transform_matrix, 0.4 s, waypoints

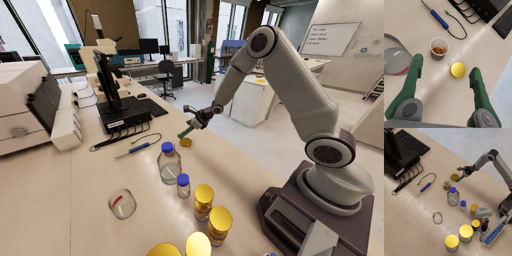R 515 108 1106, 62 32 -72, 53 -84 9, 100. Camera 70 406 1484, 65 -50 -57, -61 -79 0
matrix: 0.577 0.531 0.620 0.515 0.434 -0.843 0.318 0.108 0.692 0.086 -0.717 1.106; gripper: 0.100

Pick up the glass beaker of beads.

matrix: 0.422 0.734 0.531 0.567 0.454 -0.679 0.577 0.159 0.784 -0.002 -0.620 0.994
